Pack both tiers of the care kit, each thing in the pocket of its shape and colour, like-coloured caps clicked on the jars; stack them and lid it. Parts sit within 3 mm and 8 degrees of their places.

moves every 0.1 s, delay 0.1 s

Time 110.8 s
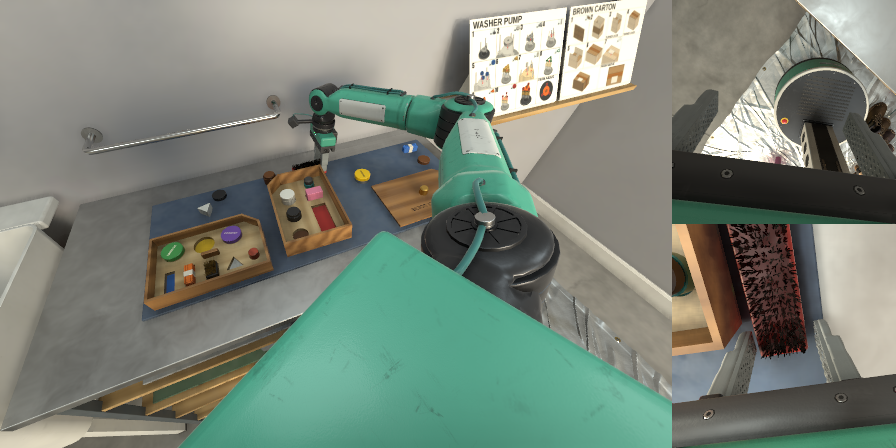C550 R481632424487599495463500593051e561568373 L369555233500600501565500576110e356543149 E450550

hold
R499501500
hold
hold
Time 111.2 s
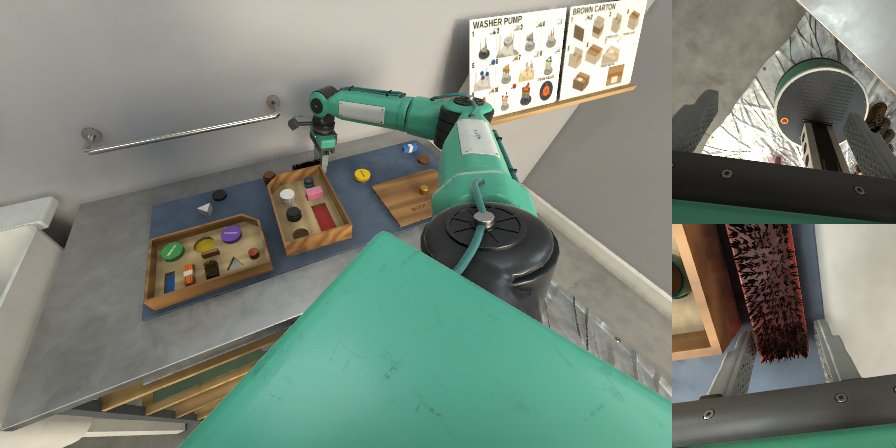C550 R481633424487599495463500593051e561568373 L369555233500600501565500576110e356543150 E450550

hold
R499501500500500500478
hold
hold
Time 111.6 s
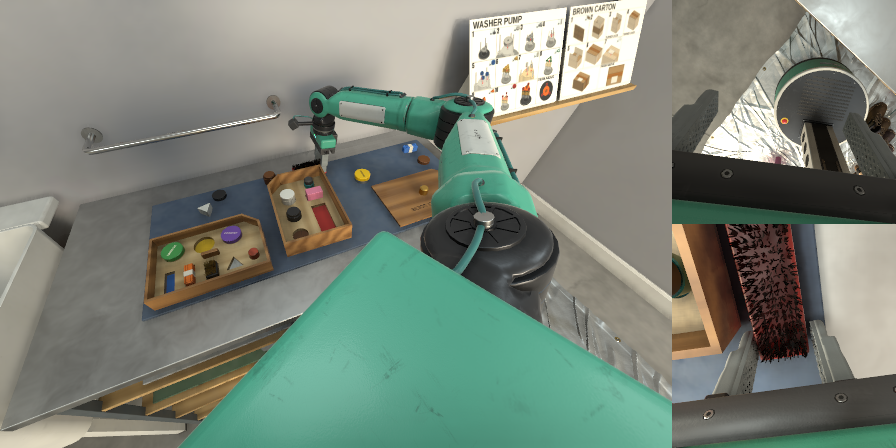C550 R481633424487599495463500593041e561568373 L369555233500600501565500576110e356543150 E450550

hold
R498497500
R498489500
R498475500e509488498
